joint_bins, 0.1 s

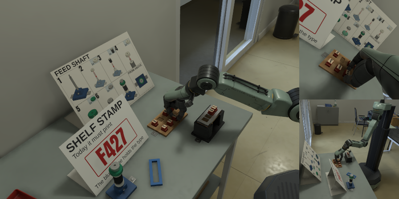R joints -7 25 89 -18 -82 28, 730 34 31, 0 0 -100, 91 -41 0, 7, tips 20 37 149, 21 73 150, 8 53 84, -14 49 75. Torso joints 591. Camera 584 774 749, 25 -73 -64, -96 -27 -7

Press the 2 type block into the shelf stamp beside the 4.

128 128 128 128 128 128 0 128 128 128 128 128 128 128 128 127 128 128 128 128
